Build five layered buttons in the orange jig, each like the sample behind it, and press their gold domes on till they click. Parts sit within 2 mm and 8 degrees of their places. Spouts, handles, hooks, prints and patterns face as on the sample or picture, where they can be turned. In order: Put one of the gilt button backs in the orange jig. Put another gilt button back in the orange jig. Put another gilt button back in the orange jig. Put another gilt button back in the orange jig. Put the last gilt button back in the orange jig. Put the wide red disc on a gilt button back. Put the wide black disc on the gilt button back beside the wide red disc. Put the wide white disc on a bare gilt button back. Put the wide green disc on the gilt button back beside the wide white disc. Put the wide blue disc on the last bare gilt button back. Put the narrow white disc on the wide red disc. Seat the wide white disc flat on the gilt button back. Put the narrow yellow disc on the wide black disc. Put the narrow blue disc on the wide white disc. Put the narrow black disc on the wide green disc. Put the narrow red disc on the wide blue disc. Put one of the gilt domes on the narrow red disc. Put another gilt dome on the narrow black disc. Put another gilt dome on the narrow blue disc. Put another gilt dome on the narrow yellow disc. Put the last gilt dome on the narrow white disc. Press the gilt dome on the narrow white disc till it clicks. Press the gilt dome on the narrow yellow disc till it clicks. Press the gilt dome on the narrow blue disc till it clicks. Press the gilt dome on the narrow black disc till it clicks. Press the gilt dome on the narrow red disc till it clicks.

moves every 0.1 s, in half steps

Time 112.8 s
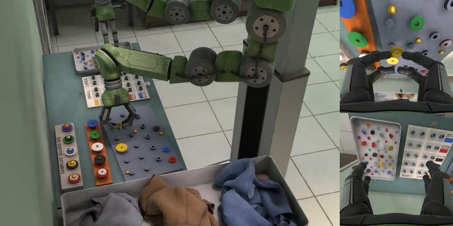C541 R438758666500600500538500408126t518426647i518574647m482574647r482426647e511718650 L458784557512594467595499531019t518518631i518483631m482489629r482510629e527722563

L465494400t500495497i500508496m500502499r500498499
L463494399i500509496
L465496400t500494497i500510495m500503499r500498499
L468498405i500511495r500498499
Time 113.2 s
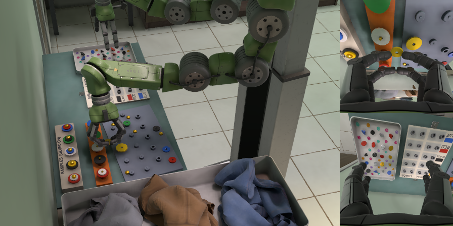C541 R438758666500600500538500408126t518426647i518574647m482574647r482426647e511718650 L450784536512593467595499531019t518518631i518483631m482492628r482508628e521722556

L471498415i500510495m500502499
L479500434m500500499
L487500456t500495497i500509496m500499500r500501500
L495500478i500508496
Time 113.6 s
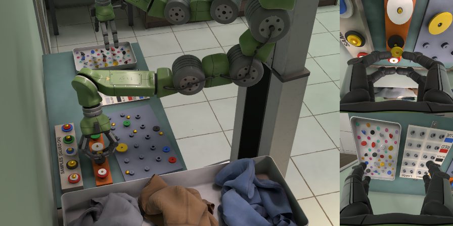C541 R438758666500600500538500408126t518426647i518574647m482574647r482426647e511718650 L446784524512593466595499531019t518518631i518483631m482492628r482508627e516721550

Lt500497498i500506497m500497502r500503502
Lm500497502r500503502
Li500505497
hold
